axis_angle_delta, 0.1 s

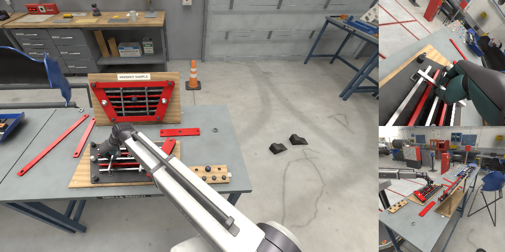R 522 539 60, 3 -1 -100, 2 100 -1, 0, tips 15 40 122, 17 60 122, 7 32 70, -8 29 64, -17 31 56. Base. Head -3 47. Camera 33 169 803, 68 -4 -73, -5 -100 0

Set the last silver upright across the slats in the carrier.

position: -0.1 -0.1 -0.4; rotation: 0.26 -0.71 -0.66 1.5; gripper: 0.0; thumb: 0.1 1.2 -0.4; index: 0.2 -1.1 -0.3; middle: 0.0 0.0 0.0; ring: 0.0 0.0 -0.1; little: 0.0 0.0 0.1
base: 0.0 0.0 0.0
